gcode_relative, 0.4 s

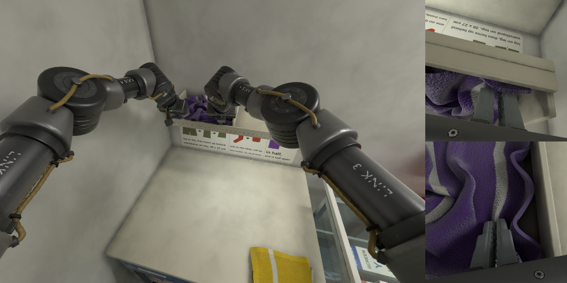R 804 -41 548, 62 -5 -78, -7 -100 0, 4. L 825 147 548, 56 -13 -82, 23 97 0, 7. Base. Head 0 40. Camera 132 0 978, 77 0 -64, 0 -100 0

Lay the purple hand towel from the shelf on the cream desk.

T1 G91 G1 X-4.0 Y1.2 Z31.7 A0.2 B0.3 C-0.1 S0.0
T2 G91 G1 X-2.9 Y-0.2 Z30.3 A0.0 B0.0 C0.0 S7.7
